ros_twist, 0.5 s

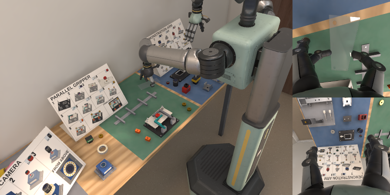R 447 -190 342, 0 0 -100, 0 100 0, 126, tips 0 -75 145, 23 74 147, 0 74 147, -23 74 147. L 620 101 36, 0 1 -100, -95 30 0, 47, tips 0 34 131, 23 -84 142, 0 -31 132, -23 -86 141. Base. Camera -354 990 1098, 56 -49 -67, -71 -69 -9

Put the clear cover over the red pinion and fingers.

right_twist: {linear: {x: 0.000, y: 0.003, z: 0.001}, angular: {x: 0.00, y: 0.00, z: 0.00}}
right_gripper: {position: 0.126}
right_thumb: {thumb_x: 0.000, thumb_y: 0.000, thumb_z: 0.000}
right_index: {index_x: 0.000, index_y: 0.000, index_z: 0.000}
right_middle: {middle_x: 0.000, middle_y: 0.000, middle_z: 0.000}
right_ring: {ring_x: 0.000, ring_y: 0.000, ring_z: 0.000}
left_twist: {linear: {x: -0.165, y: 0.188, z: 0.059}, angular: {x: 0.00, y: 0.01, z: 0.29}}
left_gripper: {position: 0.033}
left_thumb: {thumb_x: 0.000, thumb_y: 0.000, thumb_z: 0.000}
left_index: {index_x: 0.000, index_y: 0.000, index_z: 0.000}
left_middle: {middle_x: 0.000, middle_y: 0.000, middle_z: 0.000}
left_ring: {ring_x: 0.000, ring_y: 0.000, ring_z: 0.000}
cmd_vel: {linear: {x: 0.000, y: 0.000}, angular: {z: 0.000}}
